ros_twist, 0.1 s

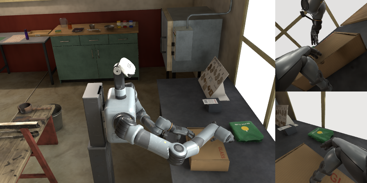R 678 4 116, -25 54 -81, 94 33 -6, 96, tips 17 -13 122, 29 104 124, 6 107 124, -18 107 121. L 459 17 78, 32 -2 -95, -95 6 -32, 96, tips 17 13 122, 29 -106 123, 6 -107 125, -18 -107 121. Base. Camera 191 -1305 1210, -3 87 -48, 100 1 -4

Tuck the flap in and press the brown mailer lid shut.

right_twist: {linear: {x: 0.000, y: 0.000, z: 0.000}, angular: {x: 0.00, y: 0.00, z: 0.00}}
right_gripper: {position: 0.096}
right_thumb: {thumb_x: 0.000, thumb_y: 0.000, thumb_z: 0.000}
right_index: {index_x: 0.000, index_y: 0.000, index_z: 0.000}
right_middle: {middle_x: 0.000, middle_y: 0.000, middle_z: 0.000}
right_ring: {ring_x: 0.000, ring_y: 0.000, ring_z: 0.000}
left_twist: {linear: {x: -0.001, y: 0.005, z: 0.021}, angular: {x: 0.00, y: 0.00, z: 0.00}}
left_gripper: {position: 0.096}
left_thumb: {thumb_x: -0.002, thumb_y: -0.048, thumb_z: 0.011}
left_index: {index_x: -0.007, index_y: 0.051, index_z: 0.010}
left_middle: {middle_x: 0.000, middle_y: 0.027, middle_z: -0.003}
left_ring: {ring_x: 0.002, ring_y: 0.020, ring_z: 0.000}
cmd_vel: {linear: {x: 0.000, y: 0.000}, angular: {z: 0.00}}
